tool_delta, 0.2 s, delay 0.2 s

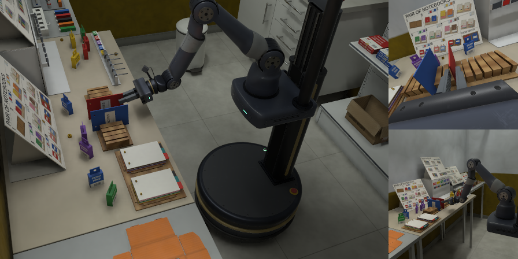R -222 1099 1341, -90 25 -36, -38 0 93, 14. Base. Camera 1182, 5 68 73, 100 -7 0

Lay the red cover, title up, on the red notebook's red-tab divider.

R499500500500500500486 B500500500
